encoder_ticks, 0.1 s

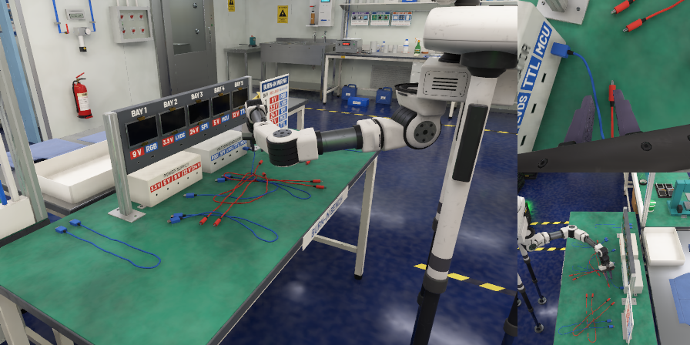R joints -35 81 85 90 -88 -65 13, 834 -205 76, 20 -47 -86, -92 -39 0, 26. Torso joints 616. Base. Camera 165 1074 587, 42 -82 -39, -89 -46 -1
1654,2966,3013,3073,1050,1309,2200,26,616,0,0,2048

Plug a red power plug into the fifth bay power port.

1666,2940,3010,3036,1015,1293,2328,26,616,0,0,2048
